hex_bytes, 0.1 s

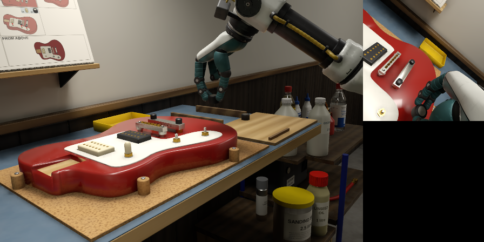R 65 125 746, 0 100 0, -75 0 66, 16, tips 15 31 124, 25 61 126, 6 63 125, -10 43 56, -22 42 51. Base. Camera 258, -1 24 97, 100 4 0

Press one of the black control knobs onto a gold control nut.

8917E2824800800800FCE800800800800800800800800800800800800800800800800800800
